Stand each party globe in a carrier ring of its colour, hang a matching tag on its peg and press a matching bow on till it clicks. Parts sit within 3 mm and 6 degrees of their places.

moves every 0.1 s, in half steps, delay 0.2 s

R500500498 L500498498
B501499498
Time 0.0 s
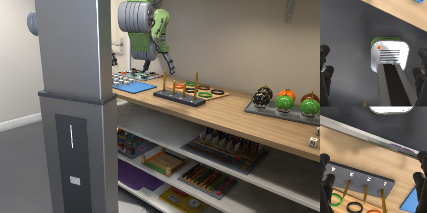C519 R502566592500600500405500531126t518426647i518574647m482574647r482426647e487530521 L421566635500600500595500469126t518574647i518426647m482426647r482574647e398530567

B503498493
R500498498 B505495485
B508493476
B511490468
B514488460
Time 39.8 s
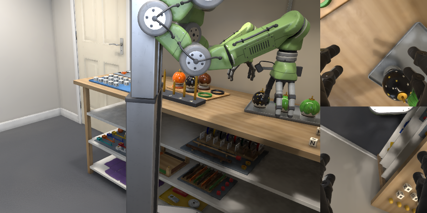C519 R602566459500600500511500599126t518426647i518574647m482574647r482426647e530530460 L620577613500600509599498516102t518559647i518441647m482441647r482558647e558541567

L571506417490490499500e539488496
L566504425490490499500e540494498
L550506441492492497500e534502498
L534508459494494497500e523504496
L514506479
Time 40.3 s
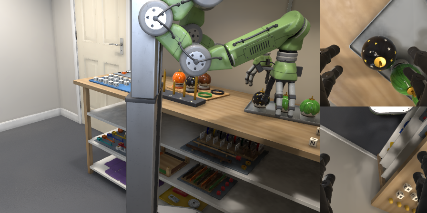C519 R602566459500600500511500599126t518426647i518574647m482574647r482426647e530530460 L636578594499600503597500525102t518559647i518441647m482441647r482559647e568538566

hold
hold
L498498500
L498502500
L500522502
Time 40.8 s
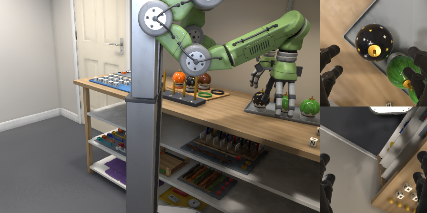C519 R602566459500600500511500599126t518426647i518574647m482574647r482426647e530530460 L641579589500600500596500528102t518559647i518441647m482441647r482559647e571539566

L498548504t500497500i500502500m500502500r500498500
L498570504t500491500i500508500m500507500r500492500
L498582502t500488500i500511500m500511500r500489500
L498574502i500511500m500511500r500489500
L498554500t500495500i500511500m500511500r500489500
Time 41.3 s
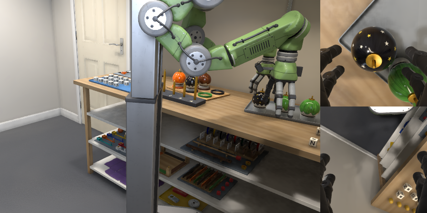C519 R602566459500600500511500599126t518426647i518574647m482574647r482426647e530530460 L641591589500600500596500528091t518553647i518446647m482445647r482554647e570543566

L498528500t500509500i500499500m500504500r500495500
Lt500503500i500506500m500506500r500495500
Lt500496500i500514500m500513500r500487500
Lt500489500i500520499m500519499r500481499
Lm500517499
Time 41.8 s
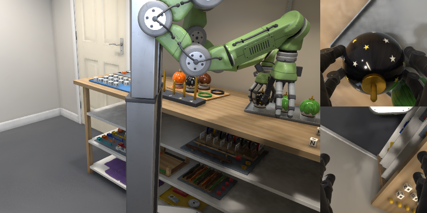C519 R602566459500600500511500599126t518426647i518574647m482574647r482426647e530530460 L641600589500600500596500528085t518552647i518452647m482453647r482548647e569548566

L496496502r500480499
L491482511500502500500
L483468524500504500500
L468462551500508500500
L454468574500512500500
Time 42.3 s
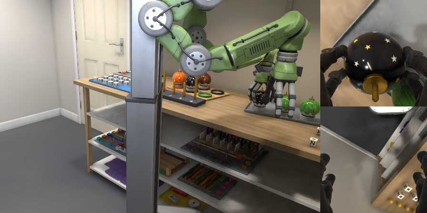C519 R602566459500600500511500599126t518426647i518574647m482574647r482426647e530530460 L640598591500600500596500527080t519550647i518454647m482455647r482548647e568548566

L446476589500514500500
L444484593500514500500
L444488595502514500500
L442490594502514502500
L442490594502514502500
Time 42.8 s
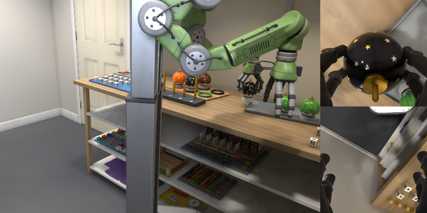C519 R602566459500600500511500599126t518426647i518574647m482574647r482426647e530530460 L630592609501600499598500517080t519550647i518454647m482455647r482548647e565545570

L442488594502514500500
L444488595502516500500
L444490595502516500500
L442492594500514500500
L442494592500514500500
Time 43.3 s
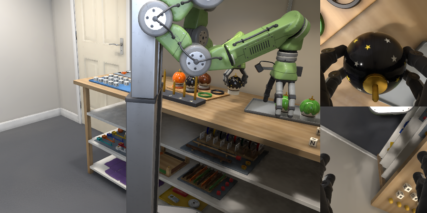C519 R602566459500600500511500599126t518426647i518574647m482574647r482426647e530530460 L614590636500600500600500503080t519550647i518454647m482455647r482548647e564541578

L447496587502514500500
L451500579502512500500
L461506560502508500500
L474508539502506500500
L486506517
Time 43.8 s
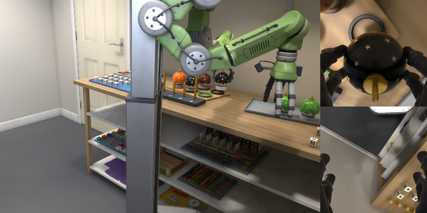C519 R602566459500600500511500599126t518426647i518574647m482574647r482426647e530530460 L601590659500600499600500491080t519550647i518454647m482455647r482548647e564537591

L496500504
hold
L498496498502500500500
L498500498
L496510500
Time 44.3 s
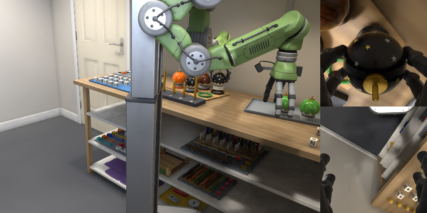C519 R602566459500600500511500599126t518426647i518574647m482574647r482426647e530530460 L599591663500600500599500489080t519550647i518454647m482455647r482548647e564536594

L496518500
L496520498
L498520498
L498518498
L498516498
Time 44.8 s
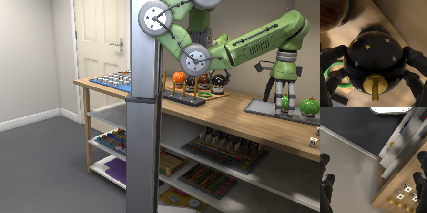C519 R602566459500600500511500599126t518426647i518574647m482574647r482426647e530530460 L598595663500600500599500489080t519550647i518454647m482455647r482548647e564538594

L498510498
L498502498
hold
hold
hold
hold
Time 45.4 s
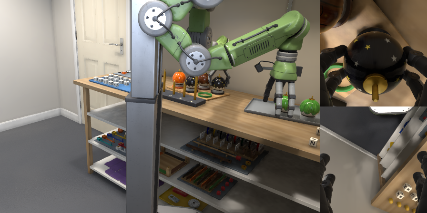C519 R602566459500600500511500599126t518426647i518574647m482574647r482426647e530530460 L598598663500600500599500489080t519550647i518454647m482455647r482548647e564539594

L498500498498500500500t500496500i500509500m500508500r500490500
Lt500501500i500500501m500500501r500500501
L498500498500500500500i500499500m500499500r500501500
Lt500502500i500499500m500499500r500501500
L498498498t500502500i500498500m500498500r500502500
Lt500503500i500497500m500497500r500502500
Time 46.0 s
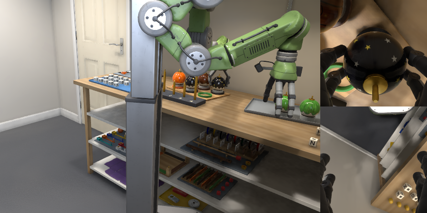C519 R602566459500600500511500599126t518426647i518574647m482574647r482426647e530530460 L598598663500600500599500489084t519551647i518452647m482453647r482550647e564539594

Lt500504500i500494500m500493500r500505500
Lt500502500r500504500
Lm500495499
Lt500500499
hold
hold
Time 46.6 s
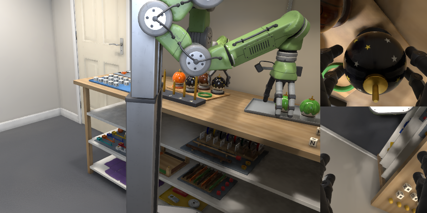C519 R602566459500600500511500599126t518426647i518574647m482574647r482426647e530530460 L598598663500600500599500489093t519555647i518446647m482446647r482555647e564539594

hold
L498478496t500504500i500495499m500496500r500504499
L501454492
L511434475502496502500
L523430456502494504500r500502500
L541444434502492504500
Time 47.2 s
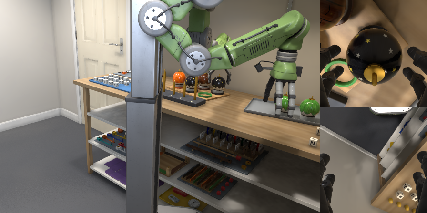C519 R602566459500600500511500599126t518426647i518574647m482574647r482426647e530530460 L599593662500600500599500489101t519559646i518442646m482442647r482558646e564538594

L559466422500490504500
L569484415498490502500
L573494417498492500500
L573496417498492498500
L571496417500490498500
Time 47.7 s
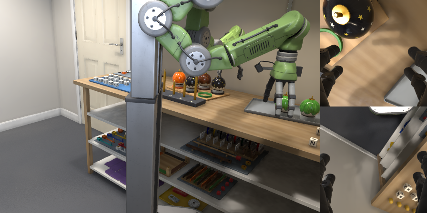C519 R602566459500600500511500599126t518426647i518574647m482574647r482426647e530530460 L610583646497600501600503496102t519559646i518441646m482441646r482559646e566536585

L567494415498490498500
L567494415498490498500
L567492415498488498500
L567492415500488498500
L565490414500488498500
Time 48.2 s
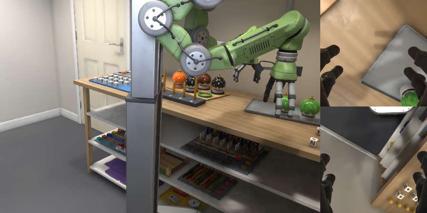C519 R602566459500600500511500599126t518426647i518574647m482574647r482426647e530530460 L631582622498600501600502506102t519559646i518441646m482441647r482559646e571537578

L566490412498488498500
L565490414498488498500
L566492412498490498500
L564492412498490498500
L564490412500488498500
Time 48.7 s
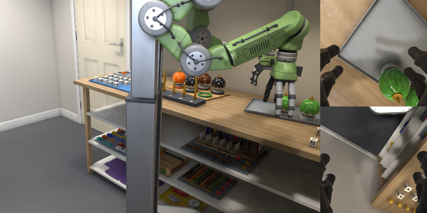C519 R602566459500600500511500599126t518426647i518574647m482574647r482426647e530530460 L646580602498600501599501516102t519559646i518441646m482441646r482559646e579537572

L559490418500488498500
L554492425498490498500
L540496442498494498500
L526500461500496498500
L512502481
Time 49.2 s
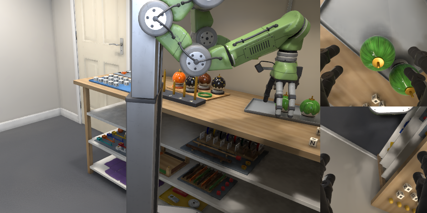C519 R602566459500600500511500599126t518426647i518574647m482574647r482426647e530530460 L664578579499600500597501526102t519559646i518441646m482441647r482559646e590536566

L503500494
hold
hold
hold
hold
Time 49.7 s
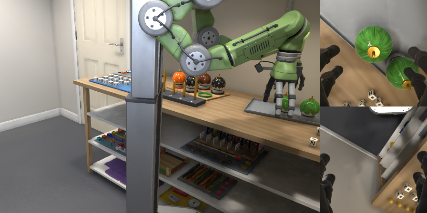C519 R602566459500600500511500599126t518426647i518574647m482574647r482426647e529530460 L667579576499600501596500527102t519559646i518441646m482441647r482559646e593535565

hold
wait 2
L498514500
L498532500
L498550498
L498562498t500496500i500504500m500503500r500496500
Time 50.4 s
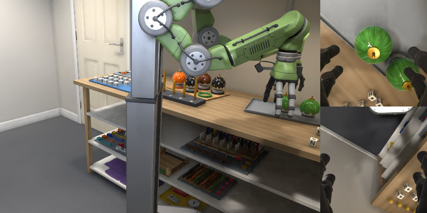C519 R602566459500600500511500599126t518426647i518574647m482574647r482426647e530530460 L667581576499600501596500527102t519559646i518441646m482441646r482559646e593536565

L498566498t500490500i500509500m500509500r500491500
L498562500t500488500i500513500m500512500r500487500
L498550500i500513500m500512500r500487500
L496536500t500495500i500506500m500505500r500494500
L496518500t500507500i500503500r500498500
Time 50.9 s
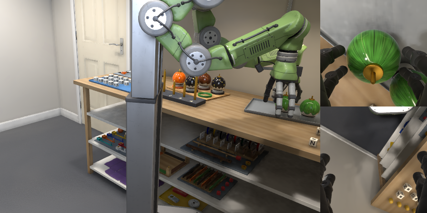C519 R602566459500600500511500599126t518426647i518574647m482574647r482426647e530530460 L667597575499600500596501527081t519549646i518451646m482451646r482549646e591542564

L496510500t500502500i500510500m500509500r500491500
Lt500494501i500516500m500515500r500484500
Lt500490501i500520499m500519499r500479499
L496498502
L487484509r500479499
L472468521500502500500
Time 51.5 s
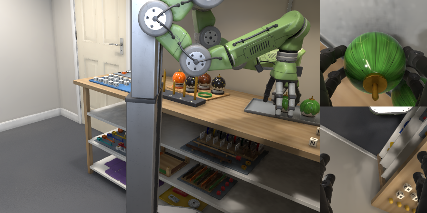C519 R602566459500600500511500599126t518426647i518574647m482574647r482426647e530530460 L667600575500600500596500527080t519550647i518454646m482455647r482548646e591543564

L448460539498506500500
L422466556500510500500
L407476567500512500500
L404484568500512500500
L406488569500510502500
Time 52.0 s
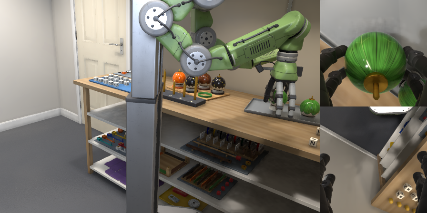C519 R602566459500600500511500599126t518426647i518574647m482574647r482426647e529530460 L657594583500600500597500524080t519550647i518454646m482455647r482549646e582545566

L406490571500510502500
L406490571502512502500
L404492570502512502500
L402490570502512502500
L402492570500512502500
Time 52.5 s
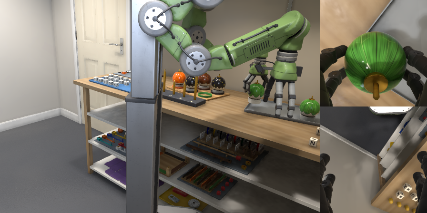C519 R602566459500600500511500599126t518426647i518574647m482574647r482426647e530530460 L633591601501600500599499514080t519550647i518454646m482455647r482549646e566546568

L404494570500512502500
L404494570500512500500
L404496570502512500500
L404498570502510502500
L404498570502510502500
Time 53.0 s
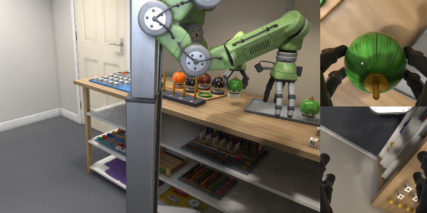C519 R602566459500600500511500599126t518426647i518574647m482574647r482426647e530530460 L609589619501600499600499503080t519550647i518454646m482455647r482549646e555545567

L404498570502512502500
L408500567502512502500
L415502561502510502500
L435506547500508500500
L454510533
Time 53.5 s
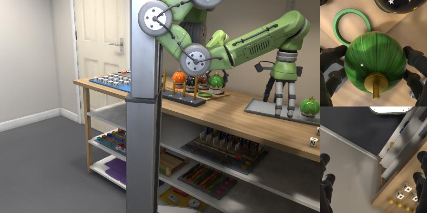C519 R602566459500600500511500599126t518426647i518574647m482574647r482426647e530530460 L585589637500600500600500493080t519550647i518454646m482455647r482549646e551543570

L476506516502502502500
hold
L498498498
hold
hold
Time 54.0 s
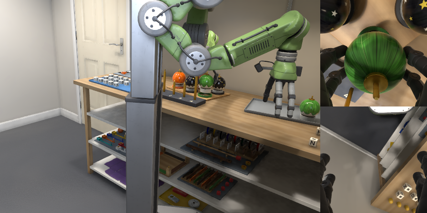C519 R602566459500600500511500599126t518426647i518574647m482574647r482426647e530530460 L575591644500600500599500489080t519550647i518454646m482455647r482549646e550542573

hold
L498508498
L498518498
L498522498
L498520498
L498518498
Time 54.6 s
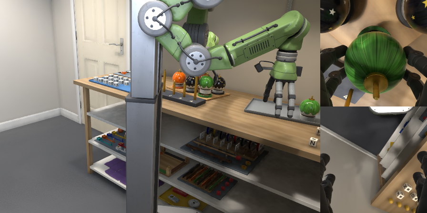C519 R602566459500600500511500599126t518426647i518574647m482574647r482426647e530530460 L575593644499600500599501489080t519550647i518454646m482455647r482549646e550543572

L498516498
L498510498
hold
hold
Lt500494500i500513500m500512500r500484500
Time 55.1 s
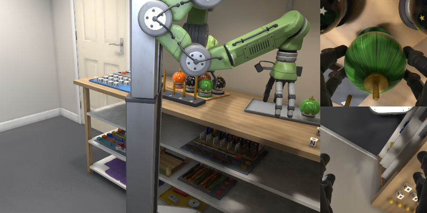C519 R602566459500600500511500599126t518426647i518574647m482574647r482426647e530530460 L575598644499600500599501489080t519550647i518454646m482455647r482549646e550545572

Lt500498500i500504500m500504500r500495500
Lt500501500i500499500m500499500r500501500
Lt500501500i500499500m500499500r500501500
Lt500502500i500499500m500498500r500502500
Lt500502500i500498500m500498500r500502500
Lt500505500i500493500m500493500r500505500
Lt500503500i500493500m500492500r500504500
Lr500502500
Lt499499499
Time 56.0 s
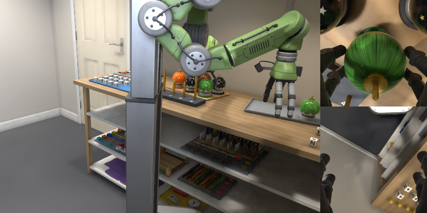C519 R602566459500600500511500599126t518426647i518574647m482574647r482426647e530530460 L575598644499600500599501489086t519553647i518451646m482452647r482552646e550545572

hold
hold
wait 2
L502478500t500504500i500496500m500496500r500504500
L506452499500502500500
L521428496502506502500
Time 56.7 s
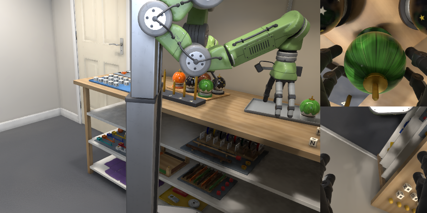C519 R602566459500600500511500599126t518426647i518574647m482574647r482426647e530530460 L575598644499600500599501489094t518555646i518445646m482445647r482555646e550545572

L539416490502508504500
L564420483504508504500
L581434472502506504500
L591452459502502504500
L594462450500498502500
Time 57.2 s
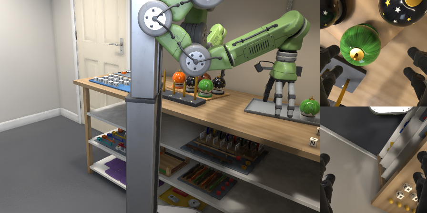C519 R602566459500600500511500599126t518426647i518574647m482574647r482426647e530530460 L585580641497600503599503484101t518559646i518441646m482441647r482559646e553538574

Re500502500 L593472441500494500500e525474495
L589476437500490498500
L587480435498490498500
L587482435498490498500
L589480435498488498500
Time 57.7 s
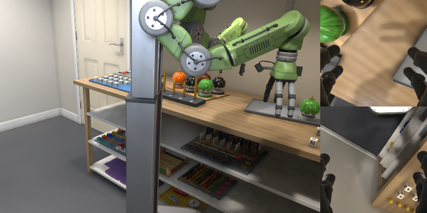C519 R602566459500600500511500599126t518426647i518574647m482574647r482426647e530530460 L609571628495600503599505489101t518559646i518441646m482441647r482559646e560531573

L588482433498488496500
L588482433498488496500
L588484431498488498500
L586484431500488498500
L586484431500488496500
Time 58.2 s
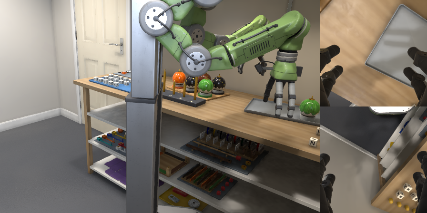C519 R602566459500600500511500599126t518426647i518574647m482574647r482426647e530530460 L632567610496600502600504499101t518559646i518441646m482441647r482559646e570529573

L584482430498488496500
L584482430498488496500
L584482428498488496500
L584482428498488496500
L582482428498488496500
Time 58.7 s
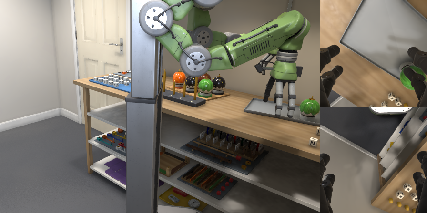C519 R602566459500600500511500599126t518426647i518574647m482574647r482426647e530530460 L655563592497600501599503510101t518559646i518441646m482441647r482559646e585526571

L582482428500488496500
L582480430500488496500
L584480430498488496500
L579480434498490496500
L573482439498490496500
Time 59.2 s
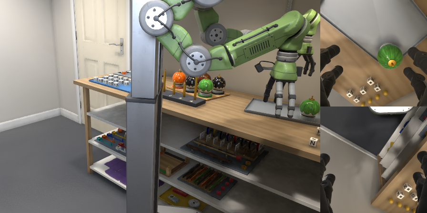C519 R602566459500600500511500599126t518426647i518574647m482574647r482426647e530530460 L677559574498600501598502521101t518559646i518441646m482441647r482559646e604522565

L555490454498492496500
L537496470
L518500486500498498500
hold
hold
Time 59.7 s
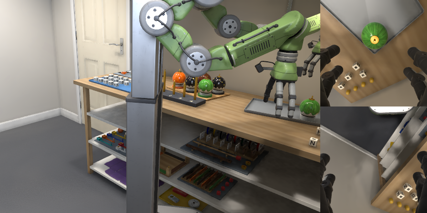C519 R602566459500600500511500599126t518426647i518574647m482574647r482426647e529530460 L692557561499600500596501527101t518559646i518441646m482441647r482559646e618515560

hold
hold
hold
R498504500 L496502500
R498514500e502516500 L496512500e500516500
R498530500e502532500 L496530500e500532500
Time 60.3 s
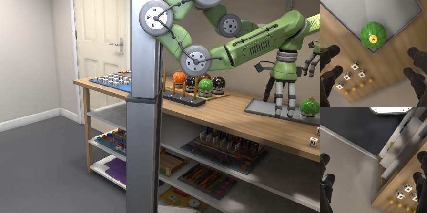C519 R602566459500600500511500599126t518426647i518574647m482574647r482426647e529530460 L692557561500600500596500527101t518559646i518441646m482441647r482559646e618515559

R498546500e502546500 L498546500e500544500
R498554500e502554500 L498554500e500550500
R498552500e502552500 L498552500e500550500
R498546500e502548500 L498544500e500548500
R498546500e502546500 L498542500e500546500
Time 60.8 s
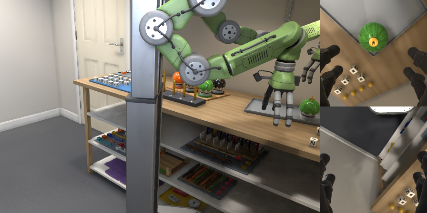C519 R602575459500600500511500599126t518426647i518574647m482574647r482426647e529539460 L692566561500600500596500527101t518559646i518441646m482441647r482559646e618523559

R498546500e502546500 L496544500e500546500
R498540500e504542500 L496538500e500542500
R498526500e504532500 L496526500e502534500
Le504518500
L498500500
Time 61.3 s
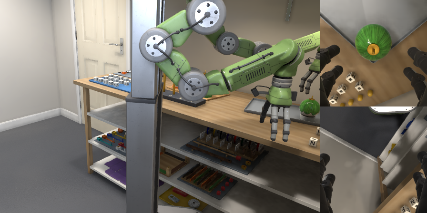C519 R602587459500600500511500599126t518426647i518574647m482574647r482426647e529551460 L692578561500600500596500527101t518559646i518441646m482441647r482559646e618536559

hold
hold
hold
L496522500
L496548502498500498500t500494500i500503500m500502500r500496500
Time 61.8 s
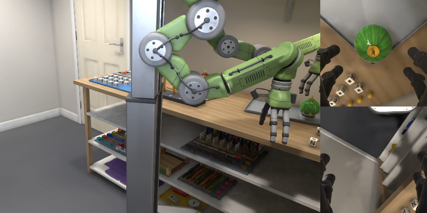C519 R602588459500600500511500599126t518426647i518574647m482574647r482426647e530553460 L692579561500600500596500527101t518559646i518441646m482441647r482559646e618538559

L494576501t500488500i500509500m500508500r500491500
R498500500 L496584502t500487500i500512500m500511500r500487500
L496576500t500492500i500513500m500511500r500487500
L498552500i500505500m500511500r500494500
L496528500t500509500i500501500m500500499r500499500
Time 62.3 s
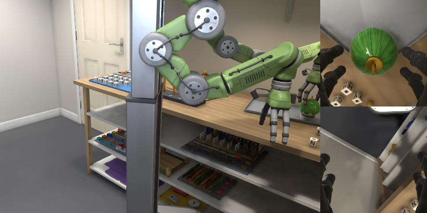C519 R602588459500600500511500599126t518426647i518574647m482574647r482426647e530553460 L692593561500600500596500527083t518548646i518449646m482448647r482551646e616545560

L496516500t500503500i500510500m500507500r500492500
Lt500495501i500516500m500512500r500484500
Lt500489500i500521499m500519499r500478498
L496496502
L491480509
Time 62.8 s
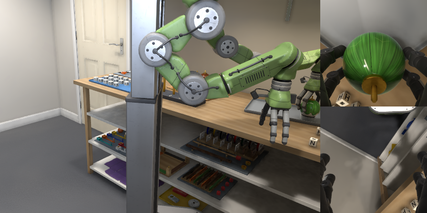C519 R602589459500600500511500599126t518426647i518574647m482574647r482426647e530553460 L692600561500600499596500527082t518550647i518452646m482453646r482548646e615547560

L484460522r500479499
L469446547500500502500
L450446569500502504500
L441450582t500492500m500516499
L436458588500502504500
